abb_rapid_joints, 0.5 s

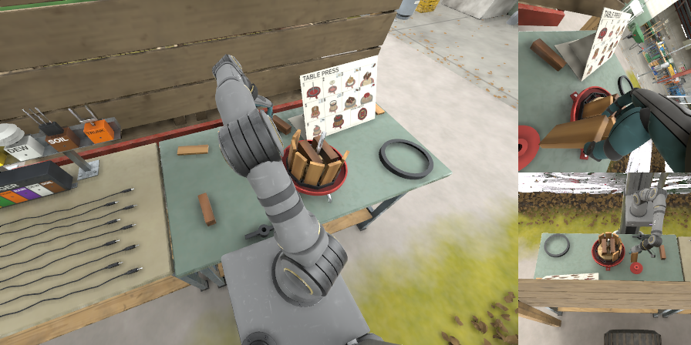R joints -28 37 -38 75 -13 79 81, 519 -64 258, -18 5 -98, 7 -100 -7, 28, tips 13 11 104, 13 67 105, 5 37 53. Torso joints 586. Base. Camera 7 134 748, 54 -20 -82, -34 -94 0
MoveAbsJ [-28.4,37.0,-37.6,75.1,-13.0,78.5,81.3], vmax, fine, tool0;
g_MoveTo 28.1;
Set_thumb [12.5,11.5,104.4];
Set_index [12.5,67.0,105.3];
Set_middle [5.4,37.4,52.9];
Set_torso [586.4];
Set_base [0.0,0.0,0.0];

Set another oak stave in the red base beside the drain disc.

MoveAbsJ [-7.0,48.0,-36.3,57.9,-8.7,79.2,64.7], vmax, fine, tool0;
g_MoveTo 13.3;
Set_thumb [12.6,23.2,103.1];
Set_index [13.5,55.5,104.1];
Set_middle [5.4,37.4,52.8];
